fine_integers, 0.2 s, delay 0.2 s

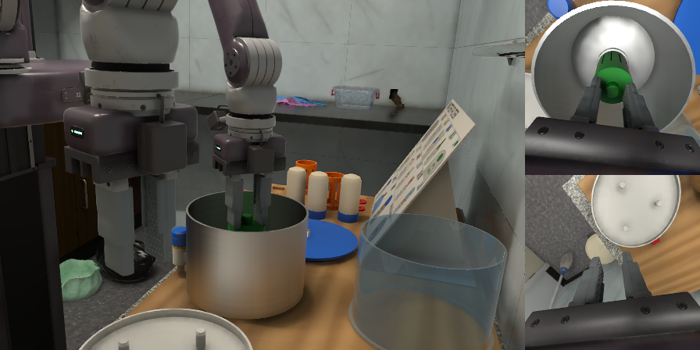R 434 -388 203, 0 0 -100, 39 92 0, 28. L 432 -94 131, 0 0 -100, 71 70 0, 32. Base. Camera 636 -704 375, -28 92 -27, 95 30 4
43389,-38833,20346,6260,30749,-17,2840,43243,-9390,13115,-12148,-28932,-31,3241,0,0,0

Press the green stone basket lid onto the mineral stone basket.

43463,-37938,19489,6261,30751,-23,2840,43191,-9334,14313,-12145,-28917,1,3232,-8,-10,-1
